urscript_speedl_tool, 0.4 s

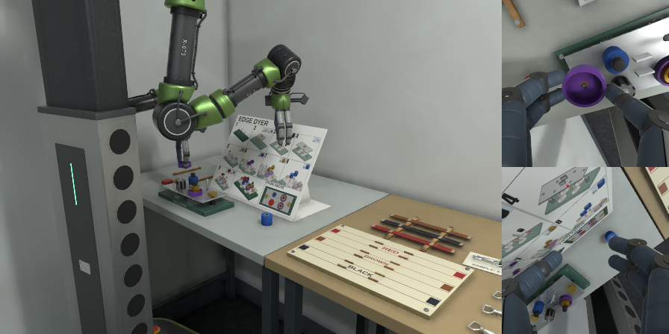R 93 261 1224, 5 100 -8, 13 -9 -99, 51, tips 0 -35 145, 12 33 146, -12 33 147. L -238 379 1394, -1 100 2, 31 3 -95, 40, tips 0 29 145, 12 -29 147, -12 -29 147. Base. Camera 500, 0 28 96, 100 1 0

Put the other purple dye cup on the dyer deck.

speedl(in_tool([0.001, 0.000, 0.001, 0.00, 0.00, 0.00]), a=5) # right
rq_move(152) # right
set_thumb([0.000, 0.000, 0.000]) # right
set_index([0.000, 0.000, 0.000]) # right
set_middle([0.000, 0.000, 0.000]) # right
speedl(in_tool([0.112, 0.185, -0.001, 0.00, 0.00, 0.59]), a=5) # left
rq_move(203) # left
set_thumb([0.000, 0.000, 0.000]) # left
set_index([0.000, 0.000, 0.000]) # left
set_middle([0.000, 0.000, 0.000]) # left
set_base([0.000, 0.000, 0.000])
